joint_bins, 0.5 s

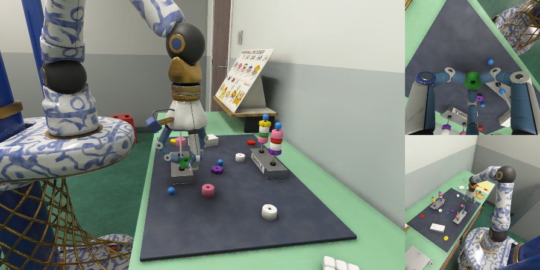R joints 51 25 16 112 -10 44 -134, 393 -260 117, 0 0 -100, -25 97 0, 27, tips 0 -21 132, 19 11 132, -18 10 131. Torso joints 507. Base. Camera 361 -712 353, 14 93 -35, 99 -14 2

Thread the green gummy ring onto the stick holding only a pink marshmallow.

109 81 148 150 141 153 140 21 128 128 128 128 128 128 128 128 128 128 128 128 128
